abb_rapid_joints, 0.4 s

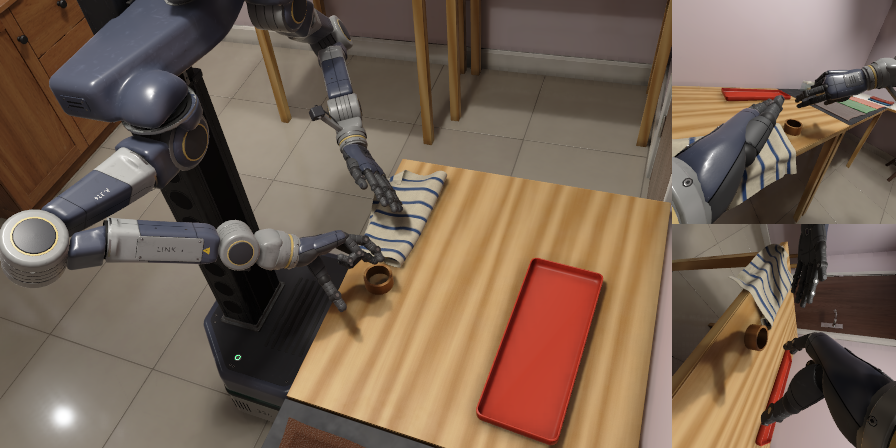R joints 94 94 -123 128 50 -5 -38, 405 -244 91, 73 -13 -67, 18 98 0, 96, tips 15 -12 123, 23 105 125, 6 106 126, -10 40 66, -21 39 60. L joints 88 40 -141 121 22 -13 55, 308 -54 57, -6 -82 -57, -92 27 -30, 29, tips 55 -104 74, 27 -144 97, 5 -153 102, -18 -145 97, -40 -123 86. Torso joints 504. Base. Camera 781 -857 1027, -37 57 -73, 91 38 -16
T_ROB_R: MoveAbsJ [94.4,93.9,-122.6,128.2,49.7,-5.2,-38.3], vmax, fine, tool0;
T_ROB_R: g_MoveTo 96.0;
T_ROB_R: Set_thumb [14.7,-12.1,123.0];
T_ROB_R: Set_index [23.4,105.0,124.5];
T_ROB_R: Set_middle [6.1,106.4,125.6];
T_ROB_R: Set_ring [-9.9,40.0,66.3];
T_ROB_R: Set_little [-21.1,38.8,59.5];
T_ROB_L: MoveAbsJ [88.4,40.3,-141.2,120.6,21.6,-13.3,55.4], vmax, fine, tool0;
T_ROB_L: g_MoveTo 29.4;
T_ROB_L: Set_thumb [55.0,-104.1,74.2];
T_ROB_L: Set_index [26.8,-143.9,96.9];
T_ROB_L: Set_middle [4.7,-153.1,101.7];
T_ROB_L: Set_ring [-17.9,-145.0,97.4];
T_ROB_L: Set_little [-39.7,-122.5,86.0];
Set_torso [503.9];
Set_base [0.0,0.0,0.0];

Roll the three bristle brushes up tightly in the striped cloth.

T_ROB_R: MoveAbsJ [94.3,93.9,-122.6,128.1,49.6,-5.1,-38.4], vmax, fine, tool0;
T_ROB_R: Set_thumb [14.7,-12.4,123.5];
T_ROB_R: Set_index [23.5,105.9,124.5];
T_ROB_R: Set_middle [6.1,106.6,125.6];
T_ROB_R: Set_ring [-9.9,39.9,66.1];
T_ROB_R: Set_little [-20.9,38.8,59.6];
T_ROB_L: MoveAbsJ [90.0,38.6,-141.9,120.4,20.2,-14.1,55.1], vmax, fine, tool0;
T_ROB_L: Set_thumb [55.3,-104.1,73.9];
T_ROB_L: Set_index [26.8,-143.9,97.0];
T_ROB_L: Set_middle [4.8,-153.3,102.4];
T_ROB_L: Set_ring [-17.8,-144.4,97.1];
T_ROB_L: Set_little [-39.8,-124.3,83.1];
Set_base [0.2,-0.1,0.0];
